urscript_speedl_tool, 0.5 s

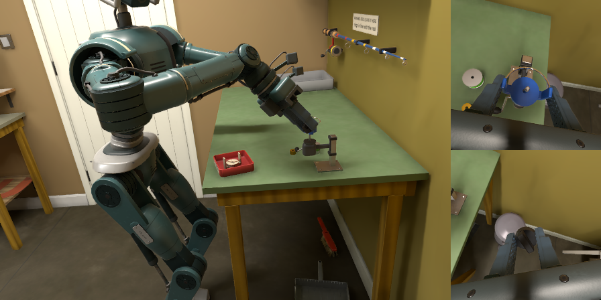R 163 278 723, 66 75 -11, 33 -42 -85, 28. L 214 350 925, 67 74 -6, -8 0 -100, 62. Base. Camera 503, -4 41 91, 99 10 0

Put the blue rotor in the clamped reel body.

speedl(in_tool([0.000, 0.000, 0.000, 0.00, 0.00, 0.00]), a=5) # right
rq_move(204) # right
speedl(in_tool([-0.037, 0.001, 0.042, 0.00, 0.00, 0.00]), a=5) # left
rq_move(80) # left
set_base([0.000, 0.000, 0.000])
